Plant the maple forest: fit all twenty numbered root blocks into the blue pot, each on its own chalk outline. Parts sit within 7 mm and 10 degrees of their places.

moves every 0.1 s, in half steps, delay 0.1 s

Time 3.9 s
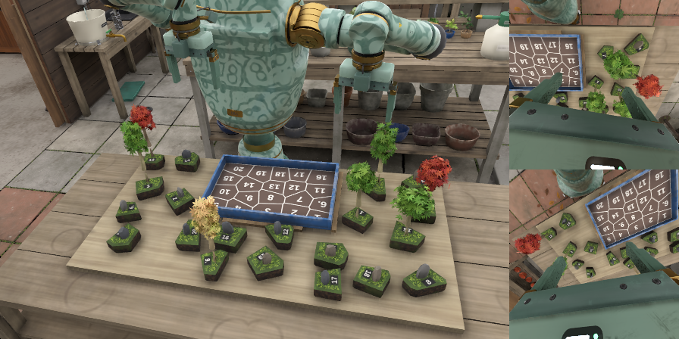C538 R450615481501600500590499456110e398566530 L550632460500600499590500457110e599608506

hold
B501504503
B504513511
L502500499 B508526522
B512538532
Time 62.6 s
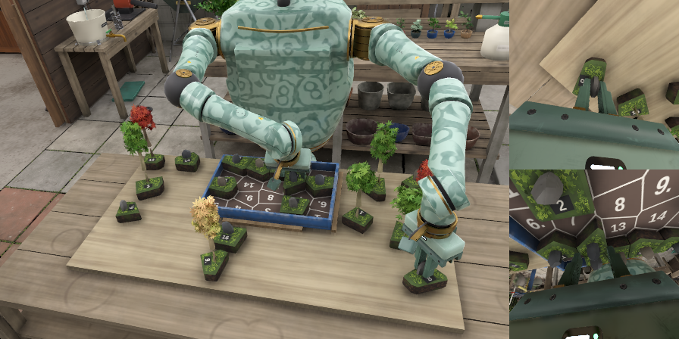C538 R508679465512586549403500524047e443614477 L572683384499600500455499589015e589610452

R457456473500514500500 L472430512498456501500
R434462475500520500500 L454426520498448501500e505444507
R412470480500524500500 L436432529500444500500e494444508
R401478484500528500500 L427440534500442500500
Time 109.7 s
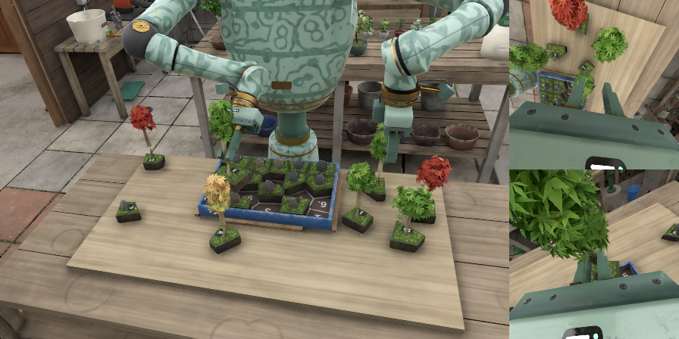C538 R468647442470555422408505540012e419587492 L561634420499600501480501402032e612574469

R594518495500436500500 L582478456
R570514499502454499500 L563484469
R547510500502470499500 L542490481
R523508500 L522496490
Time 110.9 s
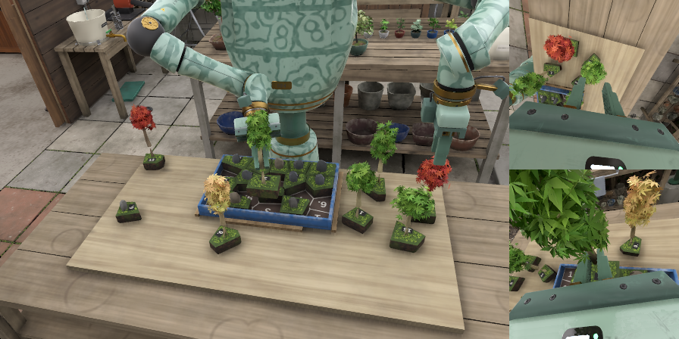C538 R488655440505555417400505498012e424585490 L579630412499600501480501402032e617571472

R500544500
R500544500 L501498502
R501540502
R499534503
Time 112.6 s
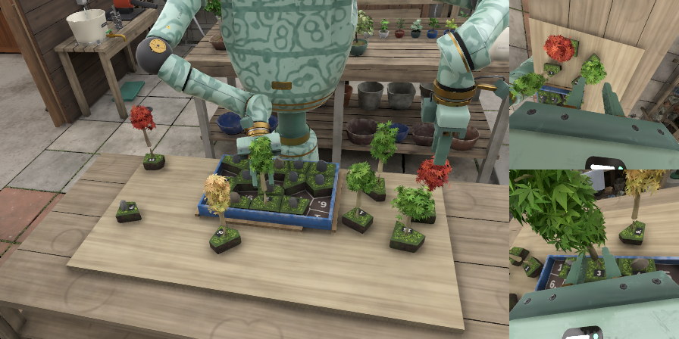C538 R487669443505555417400505498030e425598493 L579630412499600501480501402032e617571472

R460476542502506499500
R435482538504514499500e449492522
R407492531509532501500e447498529
R389502522515548501500e450504532
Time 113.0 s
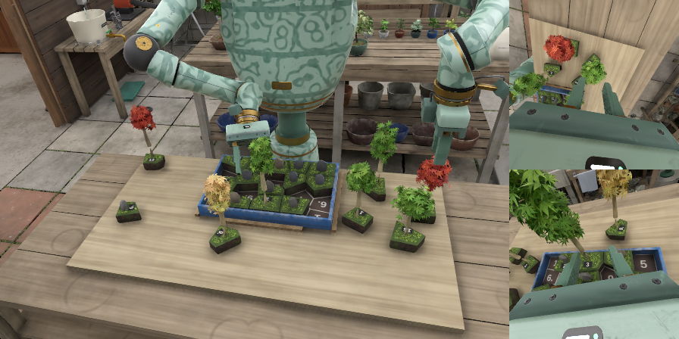C538 R477664452499557418400506505052e416597497 L579630412499600501480501402032e617571472

R382508514518556498500e454504533
R379512506518556498500e457500530
R379514500518556496500e463496528
R380518498517558494500e466492525
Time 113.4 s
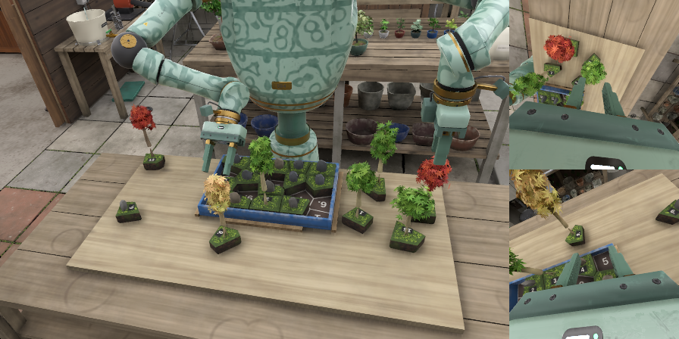C538 R453666454471567432409504542052e406597504 L579630412499600501480501402032e617571472

R384518494516558492500e471488521
R387520493516556490500
R389520492513556489500
R389520492513556489500
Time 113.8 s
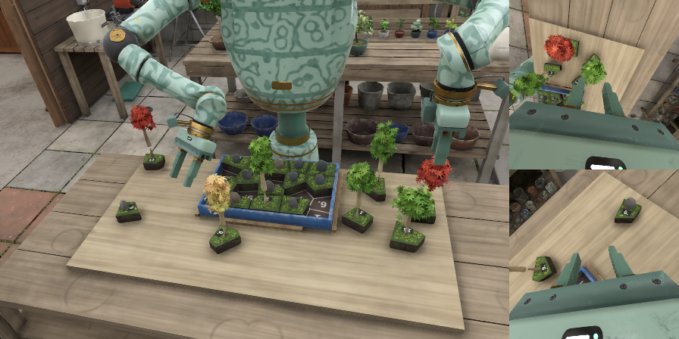C538 R429670453452576456434502575052e400595508 L579630412499600501480501402032e617571472

R391518492512556487500
R396518492510554486500
R404516493508550487500
R417514493506542487500
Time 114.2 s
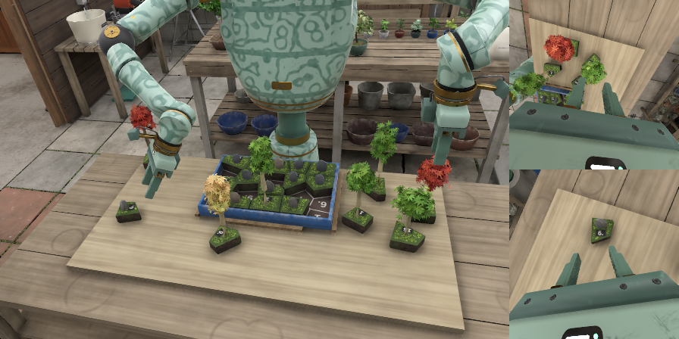C538 R406675452448584483469500595052e397594511 L579630412499600501480501402032e617571472

R439510494503528490500
R461506497501516496500
R480502498
hold
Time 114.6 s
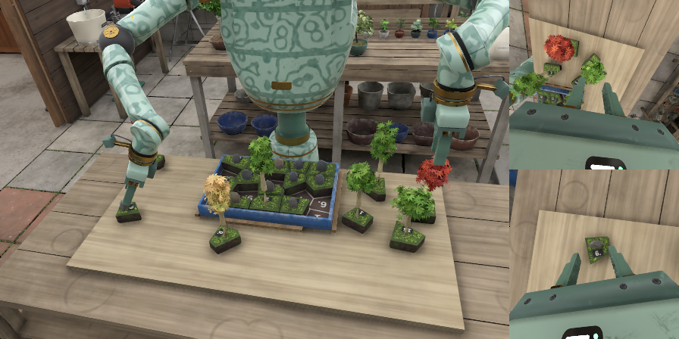C538 R395677451451587495488499599052e397595512 L579630412499600501480501402032e617571472

hold
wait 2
R495508504
R487518507499500503500
R483528506
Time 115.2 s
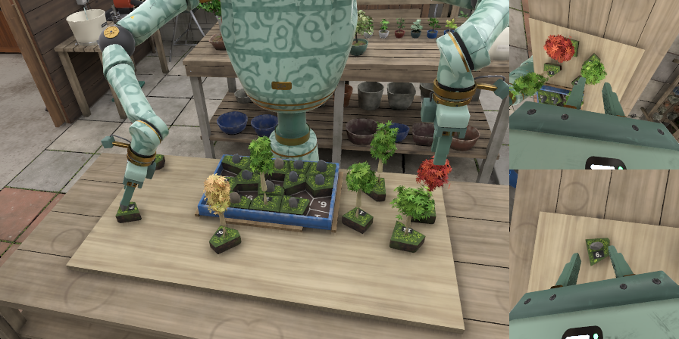C538 R394677451450587495487499599052e397595512 L579630412499600501480501402032e617571472

R482530502
R483530500
R487524498
R491518499
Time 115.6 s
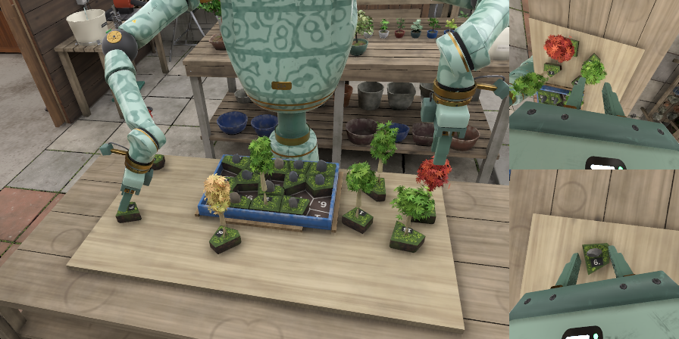C538 R390683451449586494487499599052e398598512 L579630412499600501480501402032e617571472

R494510500
hold
hold
R501500502500500500460
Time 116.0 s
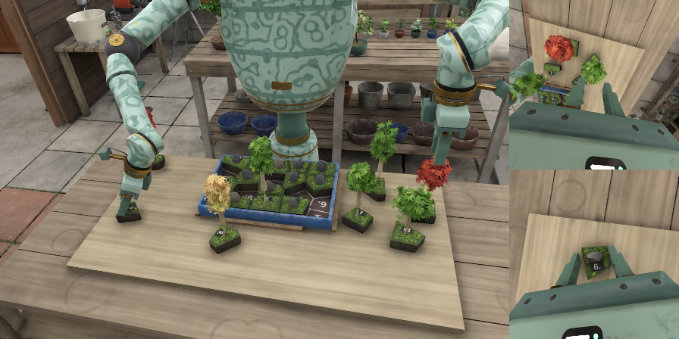C538 R389686451449586494487499599052e399600512 L579630412499600501480501402032e617571472

R500500500500500500460
R500500500500500500460
R500498500500500500490
R501498502500500500490
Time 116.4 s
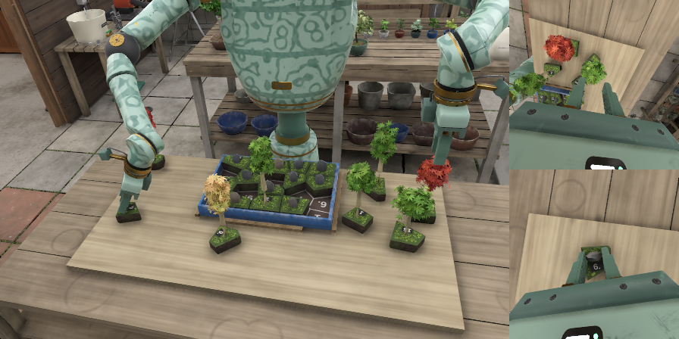C538 R389686451449586494487499599028e399600512 L579630412499600501480501402032e617571472

R501498502500500500490
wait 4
R500482500e493484498
R500464500
R509448501500494500500
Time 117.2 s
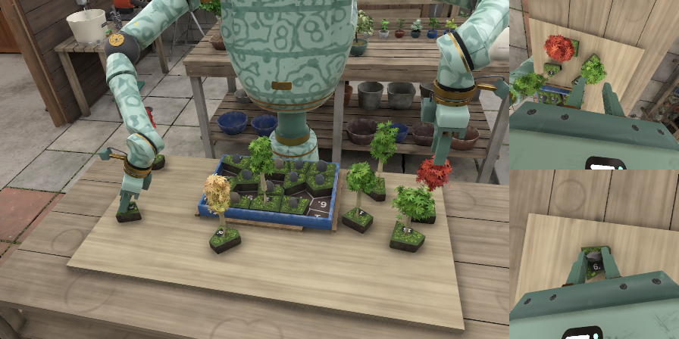C538 R389685451449586494487499599028e398599512 L579630412499600501480501402032e617571472

R525440504500488500500
R551440507500480500500
R578444511500476500500
R600454512500472500500
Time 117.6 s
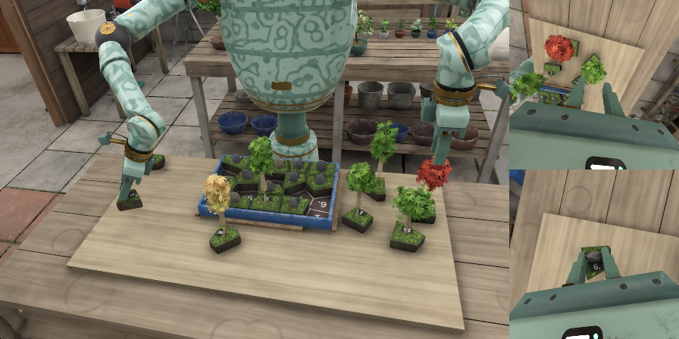C538 R394674451450586490479500598028e393593514 L579629412499600501480501402032e617571472

R611462514500470500500
R615470515501470502500
R616474516502470499500e529492467
R618478516502470499500e537492460
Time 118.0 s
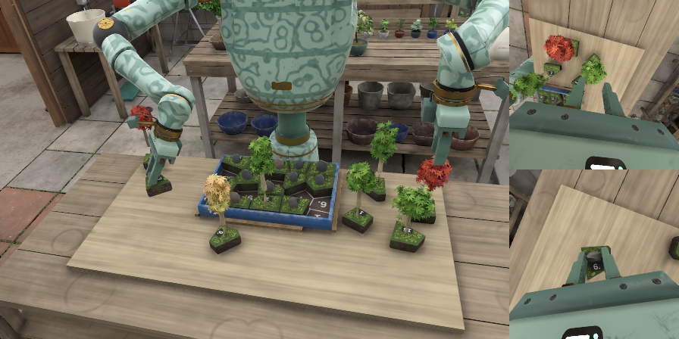C538 R416665454453586479459500591028e395590512 L579630412499600501480501402032e617571472

R618478516500470500500
R618482516500472500500
R617482514500472500500
R618484516500470500500
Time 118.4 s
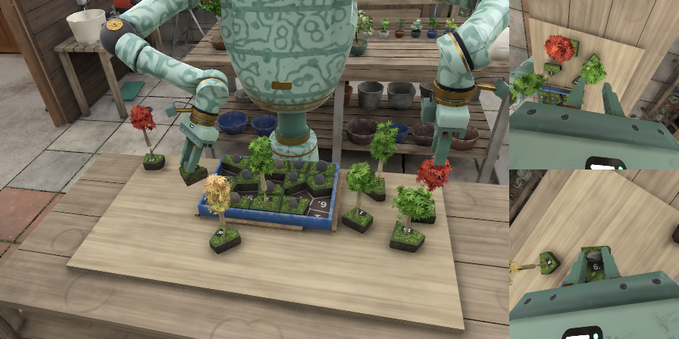C538 R441661457459586470441499581028e403589503 L579630412499600501480501402032e617571472

R618486516500470500500
R620488515500470500500
R621492513500470500500
R620496504499470498500
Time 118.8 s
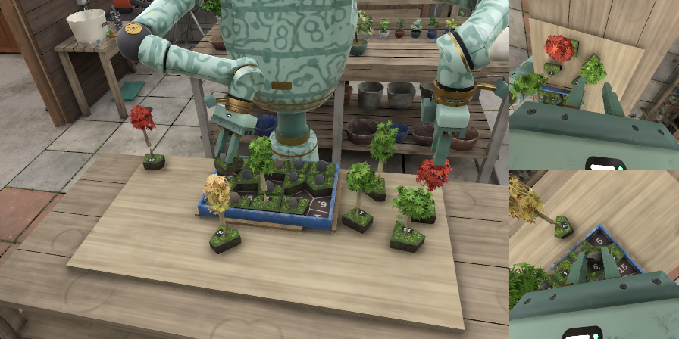C538 R465658460465586462425499566028e417590494 L579630412499600501480501402032e617571472

R619500494501470497500
R619504482499470498500
R617506471500470500500
R615510466500470500500
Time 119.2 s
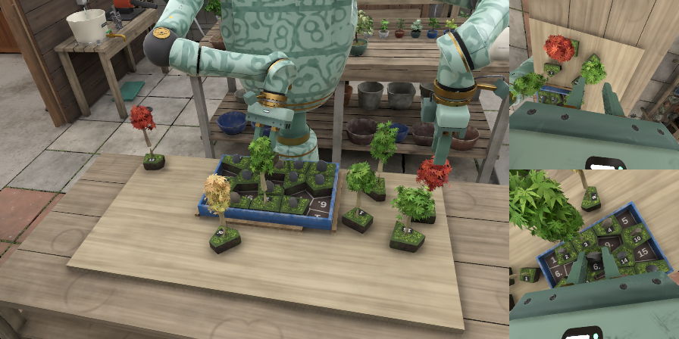C538 R490659459475586456413499549028e435592488 L579630412499600501480501402032e617571472

R613510460499470498500
R604512459499474498500
R590510460497478499500
R567508468497486499500
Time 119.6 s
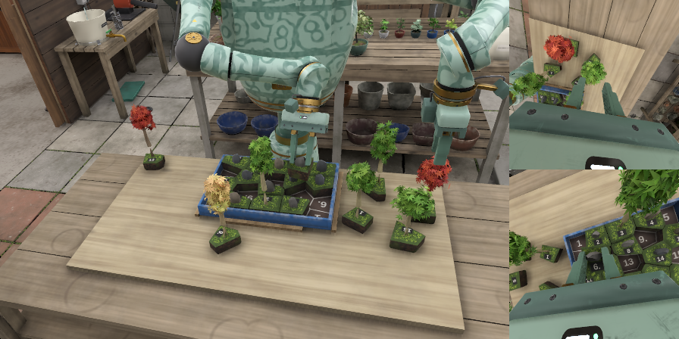C538 R511661452483586453405498532028e454596488 L579630412499600501480501402032e617571472

R543504477
R519502489499498498500
hold
hold
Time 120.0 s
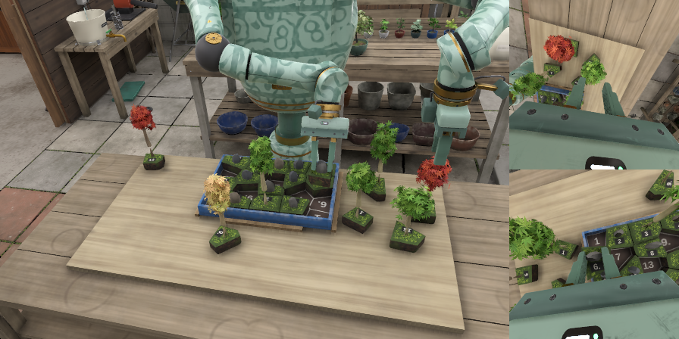C538 R524663446487586451403499524028e463598489 L579630412499600501480501402032e617571472

hold
hold
R499498498
hold
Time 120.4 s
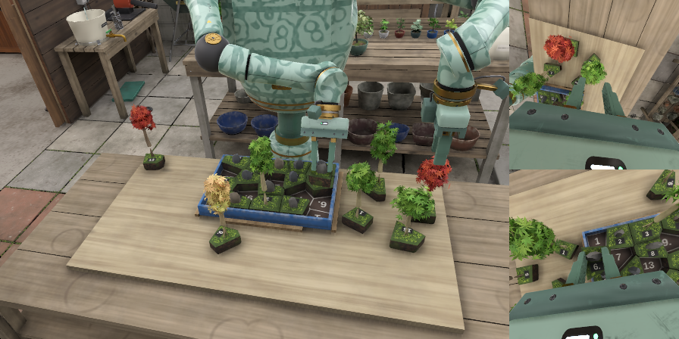C538 R524663446487586451403499524028e463598489 L579630412499600501480501402032e617571472

hold
R498500501
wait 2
R500512500502500499500
R501528497504498499500
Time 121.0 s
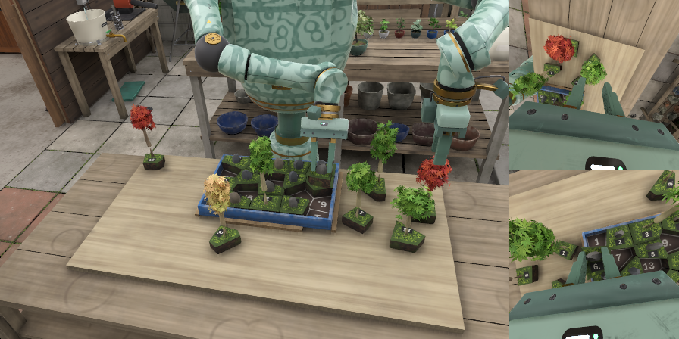C538 R524663445487586451403499524028e463598489 L579630412499600501480501402032e617571472

R502540499
R500542500501500497500
R501542502
R501542502
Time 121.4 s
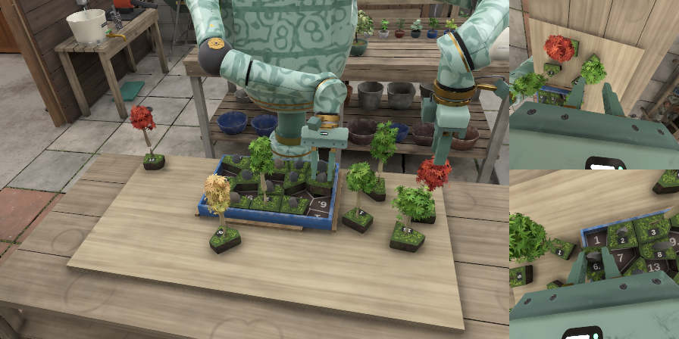C538 R524670445488587452403500523028e464602491 L579630412499600501480501402032e617571472

R501540502
R501536502
R500530500
R498524501
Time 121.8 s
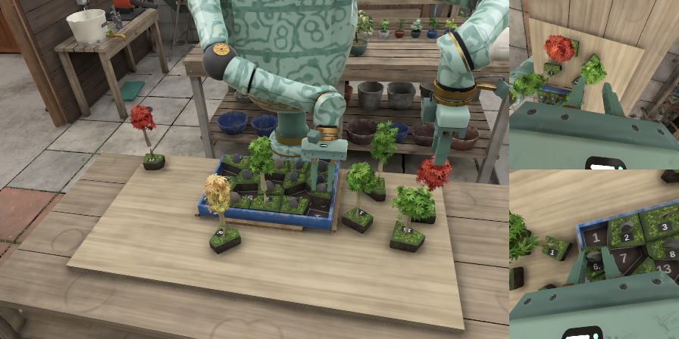C538 R524679445488587452403500523028e466606493 L579630412499600501480501402032e617571472

R498516501
R501510502500500500518
R501504502
hold
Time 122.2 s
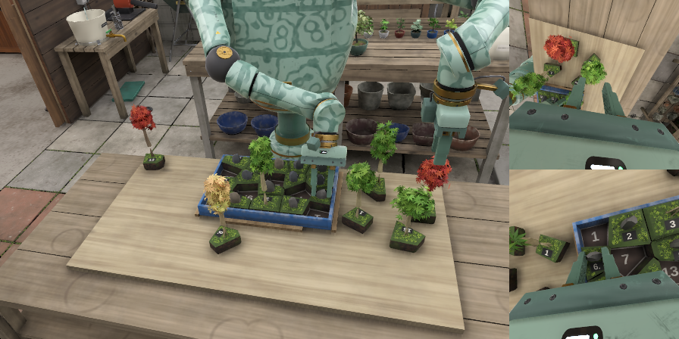C538 R524683445489587452403500524039e468608494 L579630412499600501480501402032e617571472

hold
hold
hold
R501486508
R502470518
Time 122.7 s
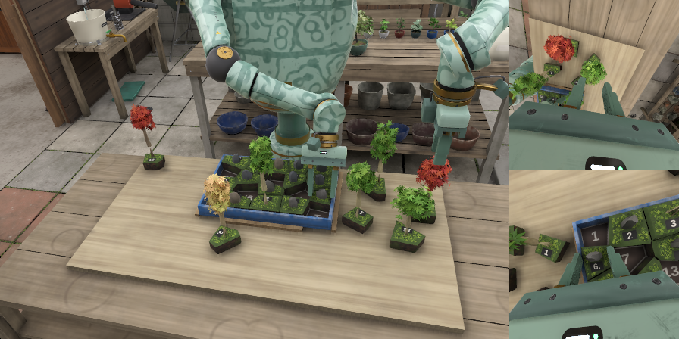C538 R524683445488587453403500523046e468608494 L579630412499600501480501402032e617571472

R499456526
R487450530
R465452533
R440460534
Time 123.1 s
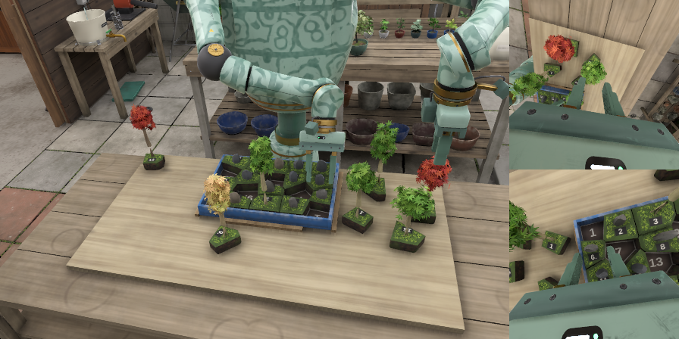C538 R523674451489587452403500523046e463605492 L579630412499600501480501402032e617571472

R413472529
R395482526501500502500
R385490523
R383494522
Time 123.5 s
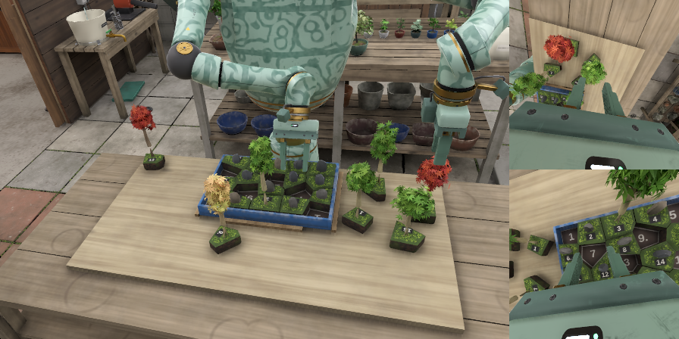C538 R507669456489587452403500523046e444602490 L579630412499600501480501402032e617571472

R383496522
R384496520
R383496518
R386496515499500503500
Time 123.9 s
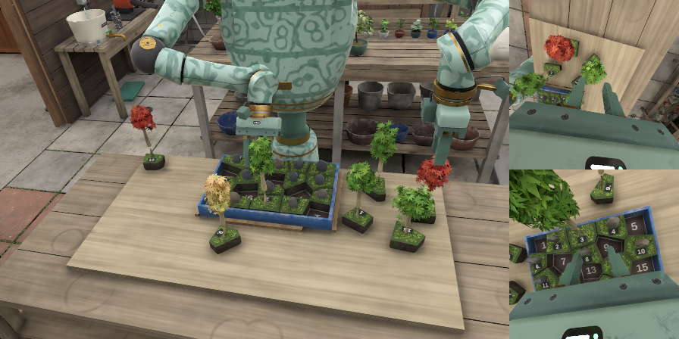C538 R481667461489587452403500523046e421598495 L579630412499600501480501402032e617571472

R395496509e415472547
R406496503
R428496500
R453498500
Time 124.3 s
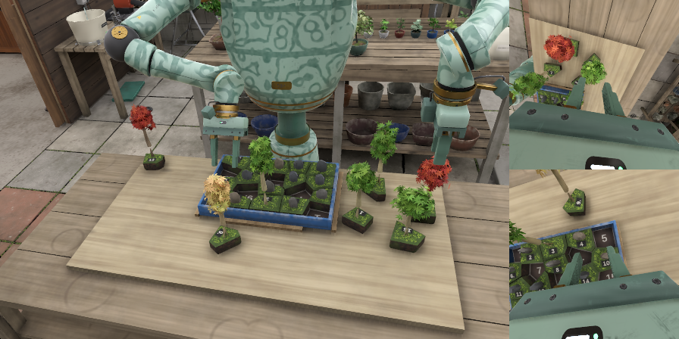C538 R460666462488587452403499523046e403593505 L579630412499600501480501402032e617571472

R477500500
hold
hold
hold
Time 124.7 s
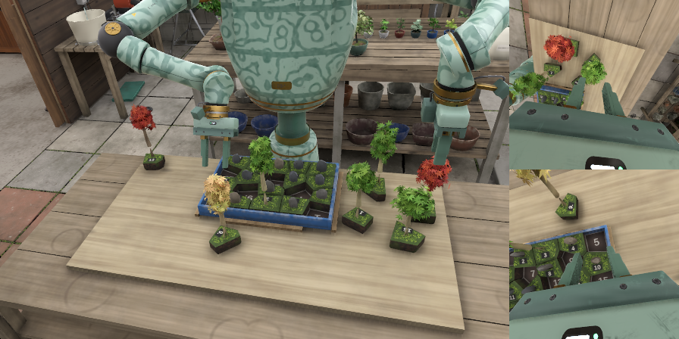C538 R455666462488587452403499523046e398591509 L579630412499600501480501402032e617571472

hold
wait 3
B499498504
B495493516
R501498502 B491484532
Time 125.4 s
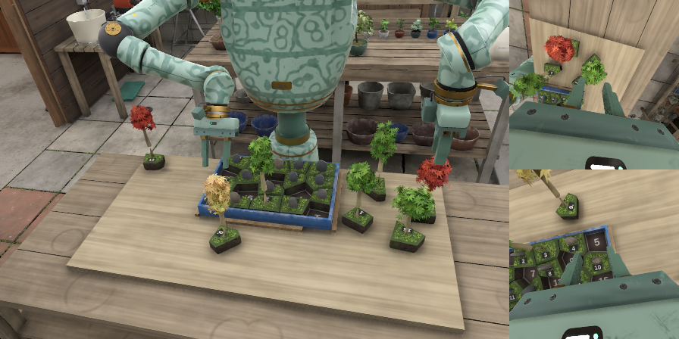C538 R456666462488587452402499522046e398591508 L579630412499600501480501402032e617571472

L498496505500500500500 B487476548
B483470561
B481466569
B481465571
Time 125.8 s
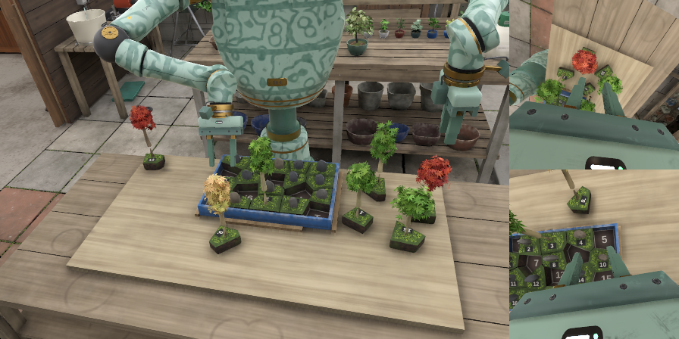C538 R461666463496587450400499507046e398591501 L590629432499600501495501400032e619571493

B482466568
B484470560
L500500500 B487476549
B490484534
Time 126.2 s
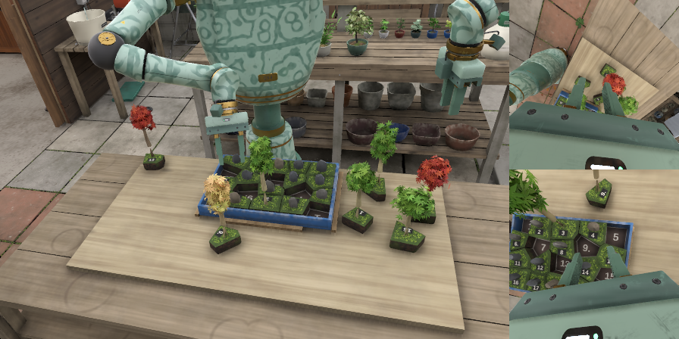C538 R467666464505587450401499489046e398591490 L600629458499600501514501401032e616571525

B495492517
hold
hold
hold
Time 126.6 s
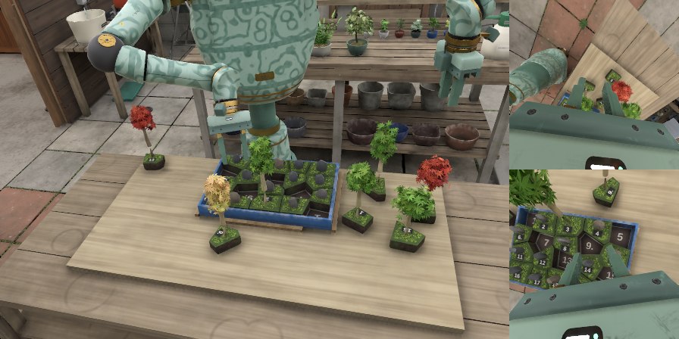C538 R469666465507587451401499484046e399591486 L602629465499600501518501402032e615571535

hold
hold
hold
hold
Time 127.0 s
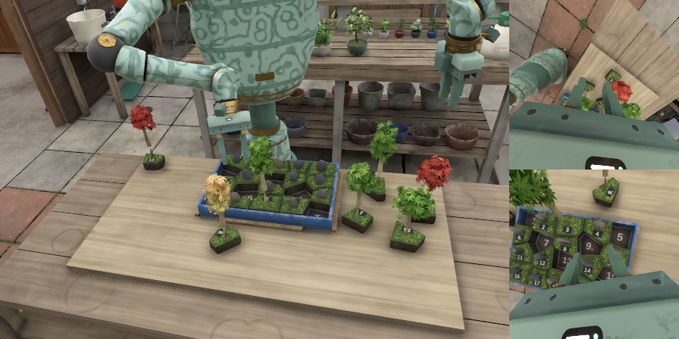C538 R469666465507587451401499484046e399591486 L602629465499600501518501402032e615571535

hold
L498498501
L492498496499504503500
L484500491495510504500
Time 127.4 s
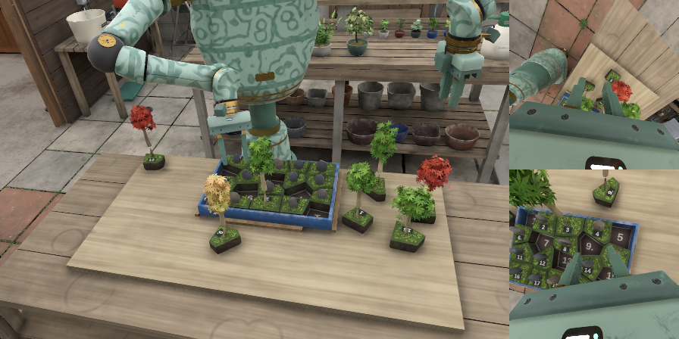C538 R469666465507587451401499484046e399591486 L602629465499600501518501402032e615571535

L476502485490516508500
L465500478487522511500e499500496
L457498473484528514500e499500496
L444496469480534516500e497500497
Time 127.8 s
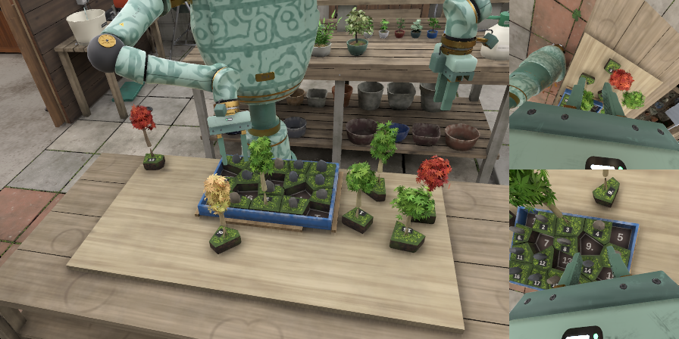C538 R469666465507587451401499484046e399591486 L596630461492600494505495400032e614572534

L432494464477536519500e496502495
L422486460469540521500e495500493
L413486458466542525500e496506495
L403472454461542527500e495504491
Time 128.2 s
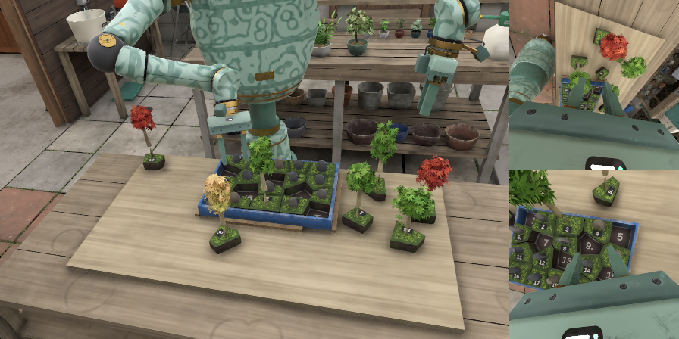C538 R469666465507587451401499484046e399591486 L582628453476595480480475405032e613572533

L397466454457540528500e494508489
L392452453451538530500e495506491
L389438454445536532500e496506495
L391428456441530531500e496508495
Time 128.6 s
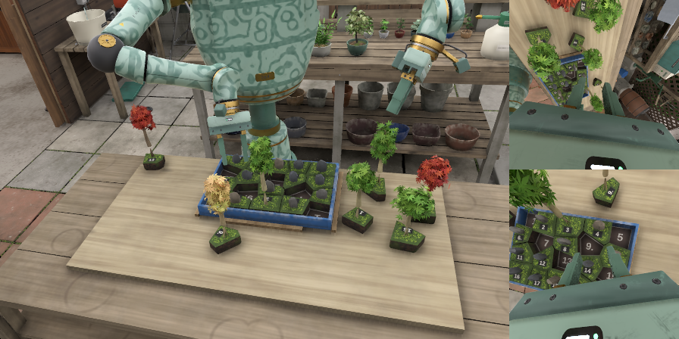C538 R469666465507587451401499484046e399591486 L563621444454581465465447423032e612573531

L396416458437524533500e492510490
L405406459437516533500e493508492
L420400460437506533500e492508490
L438402462439496530500e492510488
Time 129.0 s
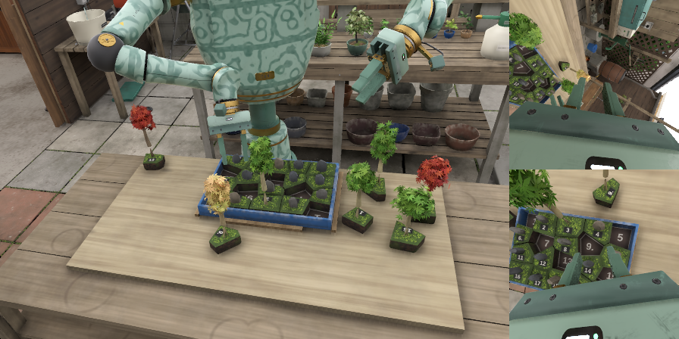C538 R469666465507587451401499484046e399591486 L540602433430544444471411465032e610574529

L457400462442484527500e492510490
L476406462447474523500e493510492
L496418463453466518500e490514489
L513434466462458513500e490514489
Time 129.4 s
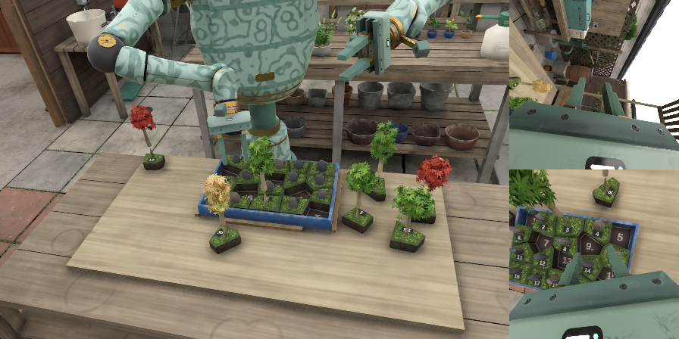C538 R469666465507587451401499484046e399592486 L533582425434506425489401501032e609575527

L529456469470452506500e490514489
L539476473480448498500e490516491
L548494479491446493500e490512491
L551516488501446485500e490510491
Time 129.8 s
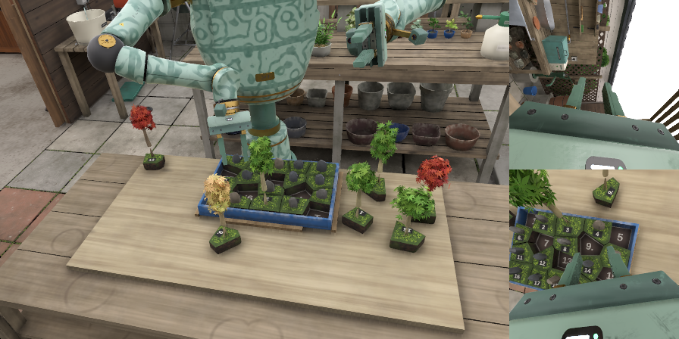C538 R469666465507587451401499484046e399591486 L540575419463490407488402515032e607578524

L552532498509448478500e490510491
L551544507517450471500e487508488
L548554517526454465500e487510488
L541560526531460462500e487508488
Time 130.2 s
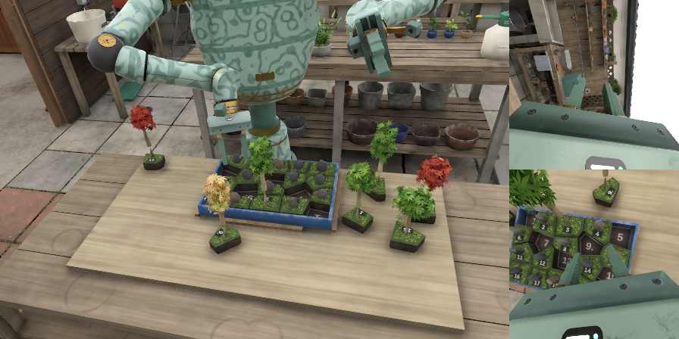C538 R469666465507587451401499484046e399591486 L550582419498502400468405499032e605580522

L536560536536466458500e488510489
L532558542539472454500e488508489
L527554546541478454500e488508489
L523548547539484454500e491510493
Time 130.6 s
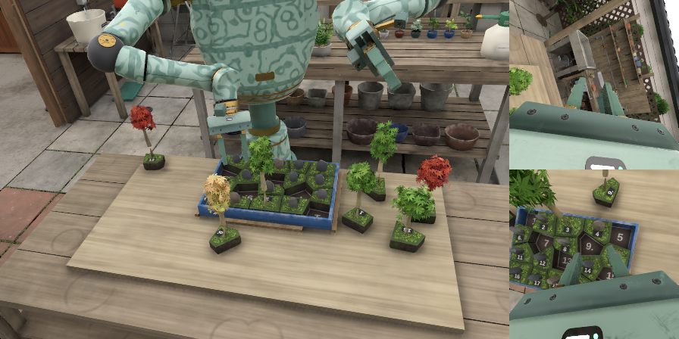C538 R469666465507587451401499484046e399591486 L557595427524524406445424466032e603581521

L521542548540490456500e491506493
L517536547538494457500e491504493
L513526544537496460500e491504493
L510520539532500463500e492508494
